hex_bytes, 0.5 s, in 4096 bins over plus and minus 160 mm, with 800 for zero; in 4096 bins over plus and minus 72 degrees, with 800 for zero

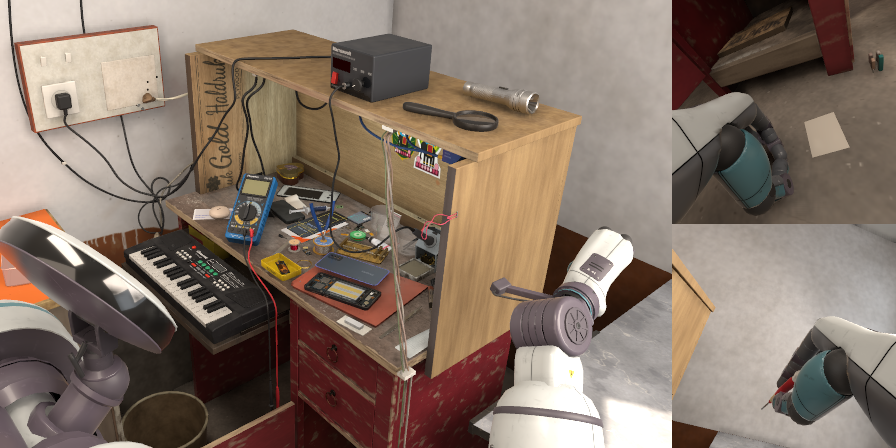R 461 568 943, 49 52 70, 51 -82 25, 0, tips 21 43 153, 24 70 155, 9 56 79. L -76 1582 982, 9 100 -3, -38 0 -92, 0, tips 24 -50 132, 28 -66 135, 9 -55 84. Base. Camera 1592, 1 47 88, 100 -3 0

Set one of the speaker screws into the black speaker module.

800800800800800800FFF8008008008008008008008008007998127BA800800800FFF800800800800800800800800800800800800
